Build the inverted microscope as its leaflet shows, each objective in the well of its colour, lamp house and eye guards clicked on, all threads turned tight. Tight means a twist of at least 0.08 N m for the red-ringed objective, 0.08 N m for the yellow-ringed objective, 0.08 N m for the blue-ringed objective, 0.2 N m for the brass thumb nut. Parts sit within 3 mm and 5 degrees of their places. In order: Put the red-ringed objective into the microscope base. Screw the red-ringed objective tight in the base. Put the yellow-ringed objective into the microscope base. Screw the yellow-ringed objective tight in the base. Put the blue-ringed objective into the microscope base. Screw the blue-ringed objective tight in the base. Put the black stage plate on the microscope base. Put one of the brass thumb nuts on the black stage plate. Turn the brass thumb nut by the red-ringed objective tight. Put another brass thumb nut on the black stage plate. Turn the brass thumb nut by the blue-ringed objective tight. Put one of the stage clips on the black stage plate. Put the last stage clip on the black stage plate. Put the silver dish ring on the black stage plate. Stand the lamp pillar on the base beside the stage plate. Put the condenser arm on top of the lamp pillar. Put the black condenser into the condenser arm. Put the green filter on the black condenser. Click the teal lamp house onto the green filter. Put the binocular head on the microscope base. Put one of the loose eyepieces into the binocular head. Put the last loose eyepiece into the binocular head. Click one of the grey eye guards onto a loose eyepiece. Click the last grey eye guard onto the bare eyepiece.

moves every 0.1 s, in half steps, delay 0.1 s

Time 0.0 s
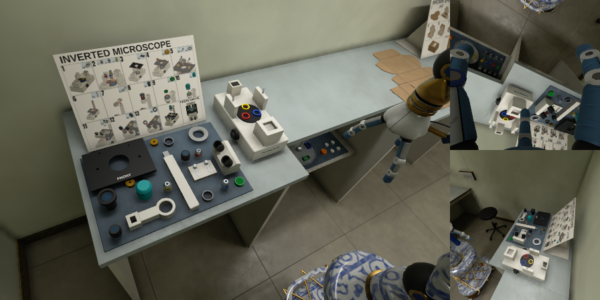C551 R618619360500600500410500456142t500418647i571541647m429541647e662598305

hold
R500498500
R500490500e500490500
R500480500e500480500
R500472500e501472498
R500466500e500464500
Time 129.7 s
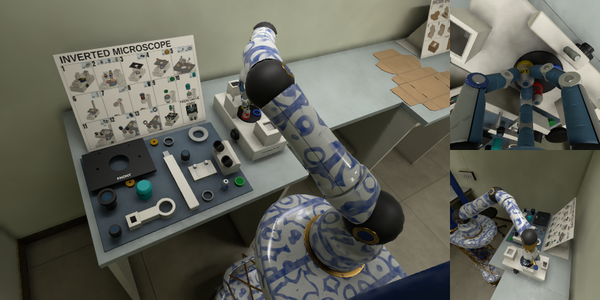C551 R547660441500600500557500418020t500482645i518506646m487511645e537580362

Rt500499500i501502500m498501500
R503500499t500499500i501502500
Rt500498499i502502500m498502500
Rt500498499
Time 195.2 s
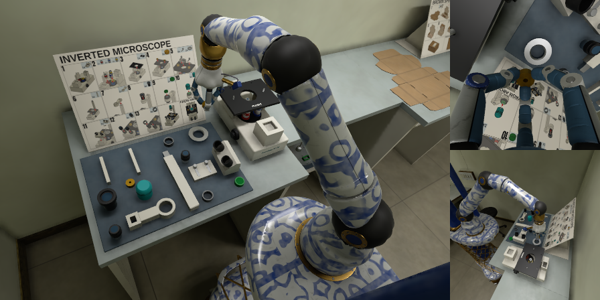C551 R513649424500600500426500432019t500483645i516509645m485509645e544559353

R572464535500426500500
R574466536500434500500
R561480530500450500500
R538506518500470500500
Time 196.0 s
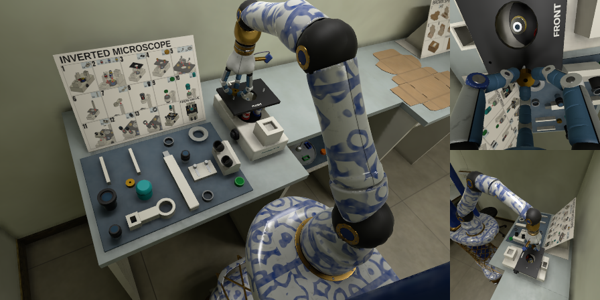C551 R533643434500600500480501402019t500483645i516509645m485509645e554556358

hold
hold
hold
hold
R501506503
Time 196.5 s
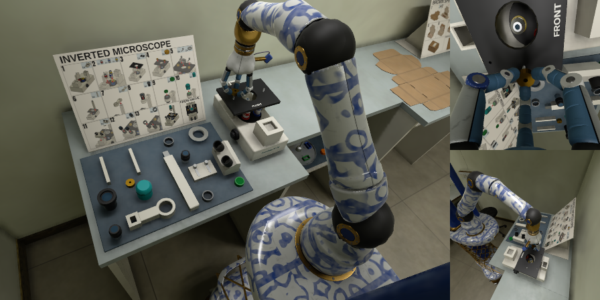C551 R533644434500600500480500402019t500483645i516509645m485509645e554557358

R500514504499500502500
R500516504
R501516503
R500516500
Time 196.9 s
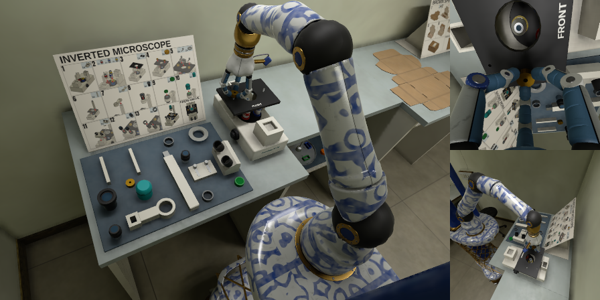C551 R533647434500600500480500402019t500483645i516509645m485509645e554558360

R500514500500508500500
R500508500500548500500
R501504498500592500500
R500500500500612500500t500512494i484490491m515489491e472510489
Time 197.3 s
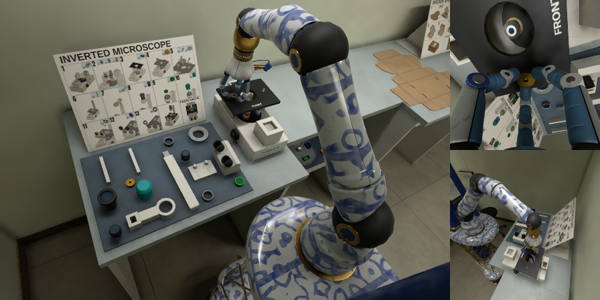C551 R533649434499600500455500411019t500483645i516509645m485510645e553559360

R500500500498616499500
R500500500498614499500
R500500500500614500500
R500500500500616500500e471514491
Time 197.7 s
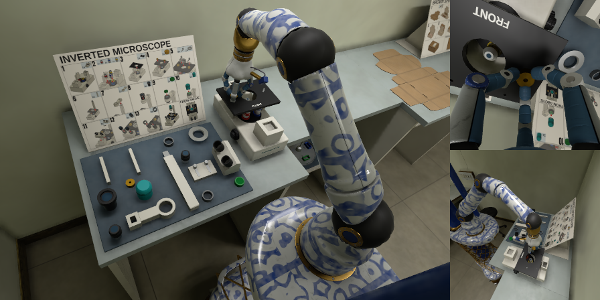C551 R533649434500600500403500478019t500483645i516509645m485509645e547561358

R500500500498616499500
R500500500498614499500
R500500500500614500500e475518492
R499500502500616500500
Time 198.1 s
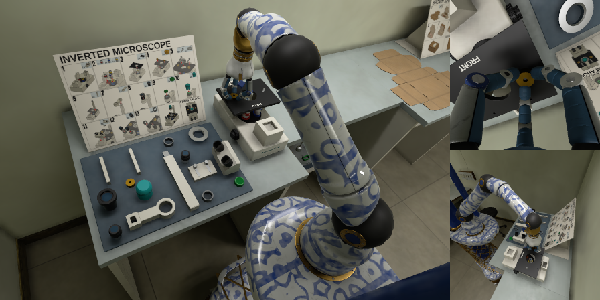C551 R533649434500600500428500570019t500483646i516509645m485509645e540565356

R499500502500616500500
R502500501500616500500e474520494
R502500501500616500500
R499500502500614500500
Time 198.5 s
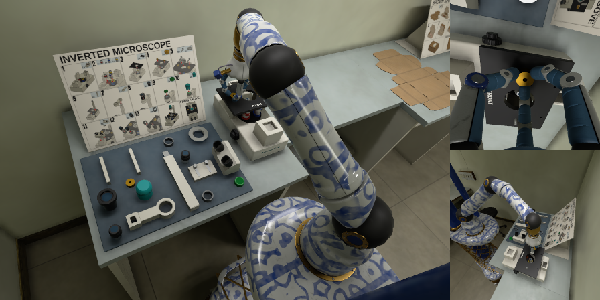C551 R533649434500600500510500600019t500482646i516508645m485508645e535569354

R502500501500614500500e477524498
R502500501500616500500
R499500502500616500500
R501500503500614500500e480526499
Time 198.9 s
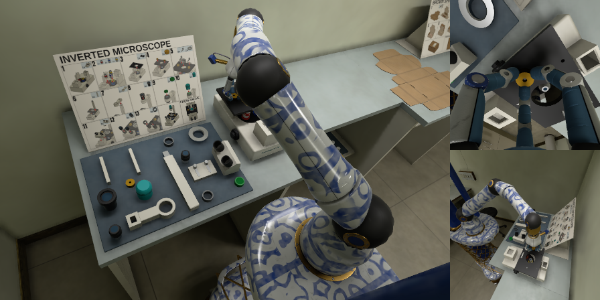C551 R533649434500600500583500556019t500482646i516508645m484508645e530574354

R501500503498614499500
R501500503500616500500
R502500501500616500500e483524498
R502500501500616500500
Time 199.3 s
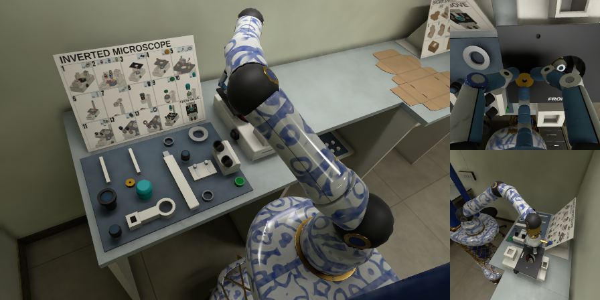C551 R533649434500600500596500471019t500482646i515508645m484508645e526580353

R501500503500616500500
R502500501498616499500e488526503
R501500503498606499500
R501500503500566500500
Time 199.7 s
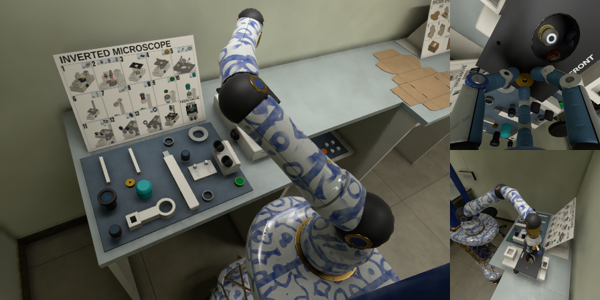C551 R533649434500600500540500409019t500483645i515509645m484509646e523584353

R502500501
hold
R502500501500500500500
hold
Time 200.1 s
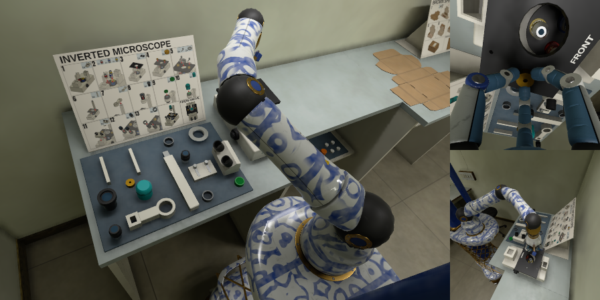C551 R533649434499600500530501405019t500483645i515509645m484509646e523585353

Rt500510496i488492494m512492494
Rt500503499i496497498m504497498
Rt500499500i501500500m499500500
Rt500499500i501501500m499501500
Rt500498500i501501500m499501500
Rt500498500i502501500m499501500
Rt500497500i503501500m498501500
Ri502501500
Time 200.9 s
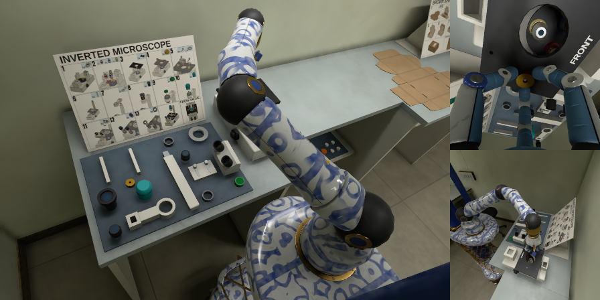C551 R533649434499600500531501405026t500479646i518511645m481511646e523585353

Ri501500500
Rt500498500i501500500m499501500
R500498500500492500500t500498500i502501501m499501500
R500496500500452500500m499501500e504494500
R500492500500410500500t500498500i502501501
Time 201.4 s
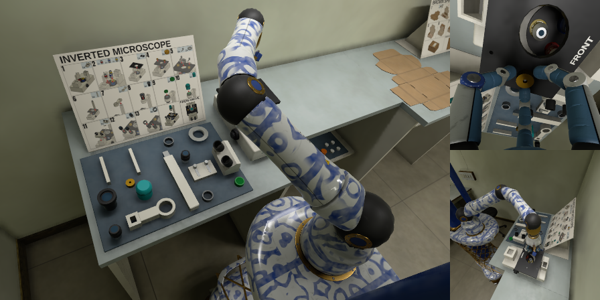C551 R533649434499600500538500408031t500477646i520512646m479512646e524584353

R501490498503392499500
R501492498502388501500e511476496
R498496499500386500500e511482501
R499500502501386498500
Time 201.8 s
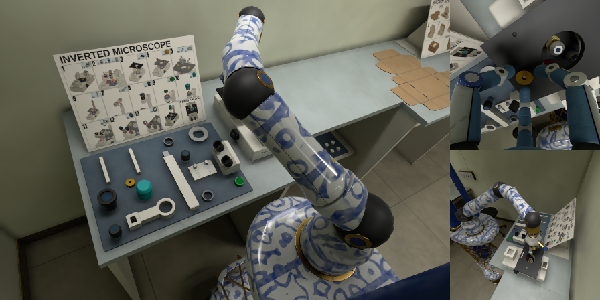C551 R533648434499600501589501455033t500475646i521512647m479512646e526580353

R500500500500388500500
R501498498500388500500e515478501
R500498500502388501500
R500500500502388501500
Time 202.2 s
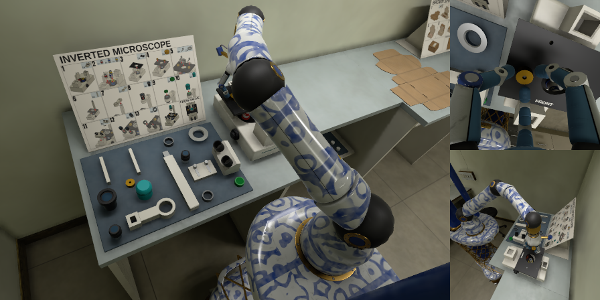C551 R533648434500600500587500549033t500475646i521512647m479512646e530573353

R502500501500388500500e518482504
R500500500500388500500
R500500500500388500500
R502498501500388500500e523480502
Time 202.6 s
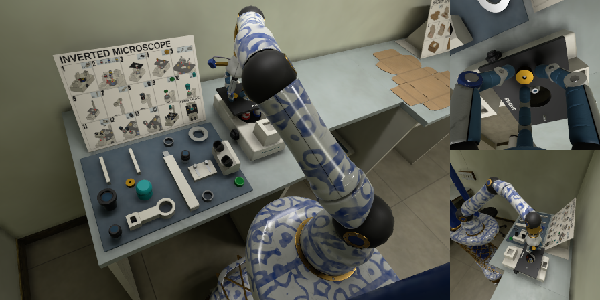C551 R533648434500600500530500596033t500475646i521512647m479512646e534570354

R500498500500386500500
R498500499502386501500
R500498500502388501500e521484503
R500498500501388498500
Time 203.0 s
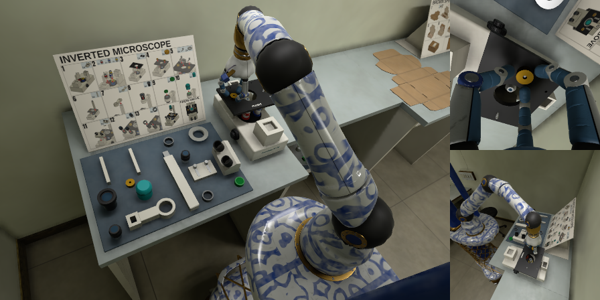C551 R533648434499600501437499578033t500475646i521512647m479512646e540564355

R500500500501388498500
R500500500500388500500
R503500499500388500500e521488508
R500500500500388500500
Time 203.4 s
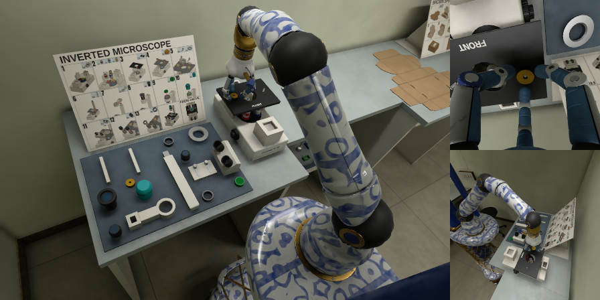C551 R533648434500600500400500503033t500475646i521512647m479512646e545561357

R500500500500388500500
R500500500502388501500
R500504500502388501500e521492508
R500504500500396500500
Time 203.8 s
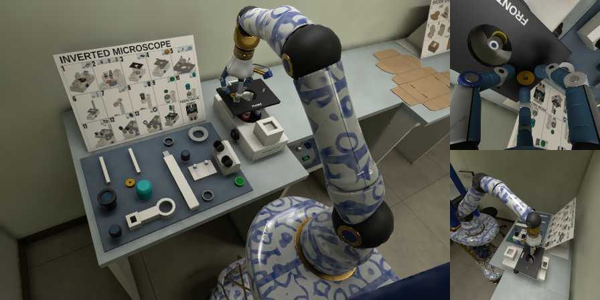C551 R533648434499600500433500425033t500475646i521512647m479512646e551559359

R500502500500436500500
R502500501502478501500
R501500498
hold
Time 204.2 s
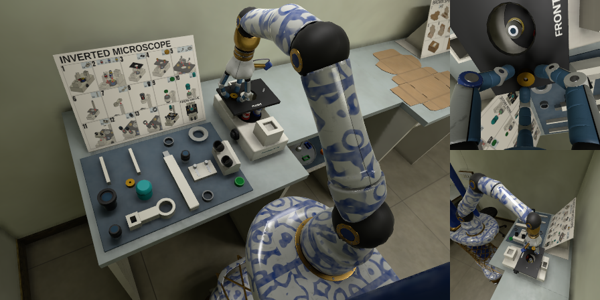C551 R533649434499600501468500405033t500475646i521512647m479512646e553558360

Rt500502500i498499500m502499500
Rt500507500i493496500m507496500
Rt500511500i491495500m509495500
Rt500503499i495497498m505497498
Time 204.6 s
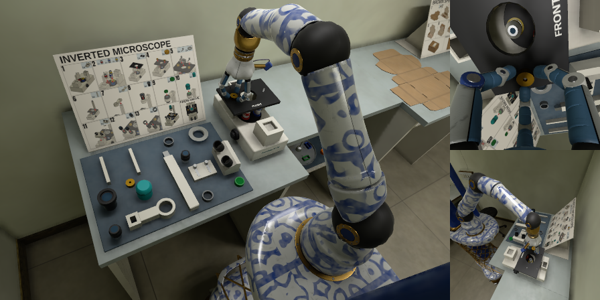C551 R533649434499600501467500405023t500481646i517510647m482510647e553558360

R500500500t500506497i490494494m510494494
Rt500509494i485491490m516491490
Rm515492491
R500498500i486493492m514492492
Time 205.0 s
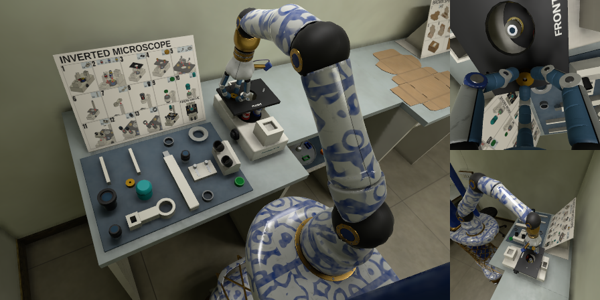C551 R533649434499600501467500405020t500482645i516508646m484509646e553558360

R498498499498508499500
R498498499498548499500
R500498500500592500500t500507497i488495494m511494495
R501498498500610500500e472510489
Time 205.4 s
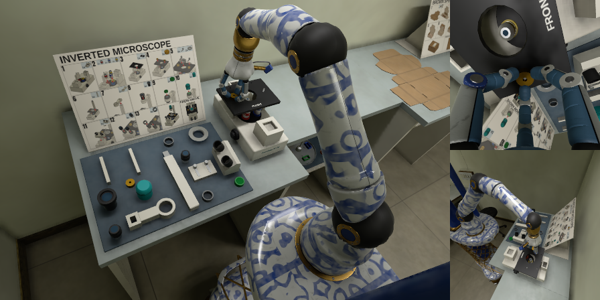C551 R533649434500600500444500417020t500482645i516508646m484509645e552559360

R501498498498612499500t500509496i486494493m513492493
R500500500498614499500t500510495i484493491m515491491
R500500500500614500500t500511495i484492491m516491491
R500498500500612500500e471514491
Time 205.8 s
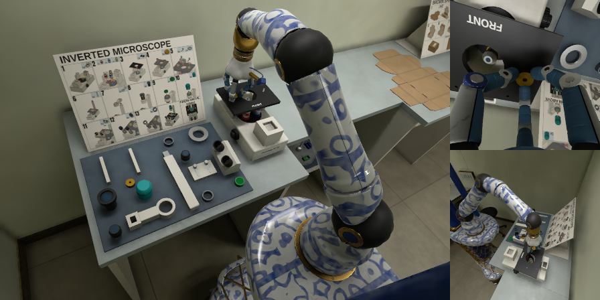C551 R533649434500600500401500489020t500482645i516508645m484509645e546561358

R500498500500612500500
R500498500500614500500
R501498498498614499500e474518494
R501498498498614499500
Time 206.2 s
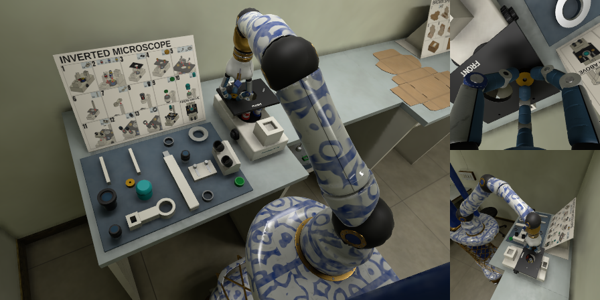C551 R533649434500600500428500569020t500482645i516508645m484509645e541564356

R501500498500614500500
R501498498500612500500e477520493
R500498500500612500500
R500500500500614500500
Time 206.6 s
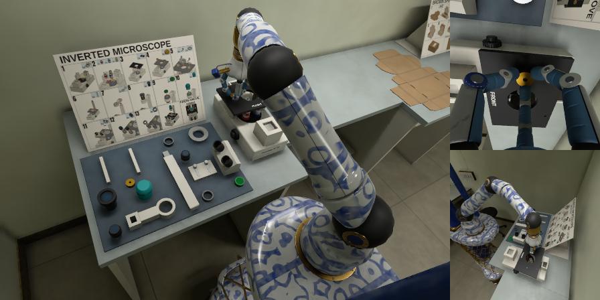C551 R533649434500600500506500600020t500482645i516508645m484509645e535569354

R501498498500614500500e478524496
R501498498500612500500
R501498498500612500500
R503498499500614500500e481524498
